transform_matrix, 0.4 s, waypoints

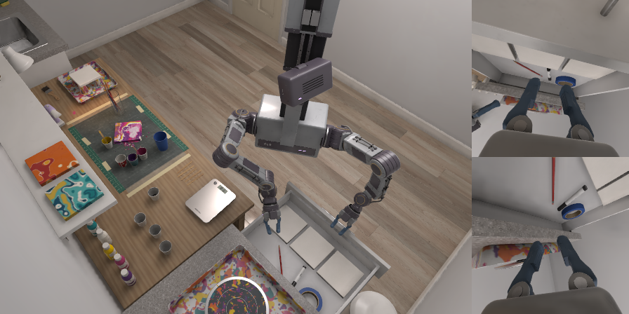R 427 13 162, 68 30 -67, -40 92 0, 22. L 328 293 113, 53 -40 -75, 60 80 0, 32. Base. Camera 1087 1 1529, -59 -14 -80, -23 97 0
right matrix: -0.613 -0.402 0.680 0.427 -0.271 0.916 0.297 0.013 -0.742 -0.002 -0.670 0.162; gripper: 0.022
left matrix: -0.601 0.602 0.526 0.328 0.449 0.799 -0.401 0.293 -0.662 -0.004 -0.750 0.113; gripper: 0.032
base: 0.000 0.000 0.000

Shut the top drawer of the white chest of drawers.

right matrix: -0.614 -0.401 0.680 0.427 -0.270 0.916 0.296 0.012 -0.742 -0.003 -0.670 0.162
left matrix: -0.504 0.721 0.475 0.248 0.519 0.692 -0.501 0.346 -0.690 -0.006 -0.724 0.082
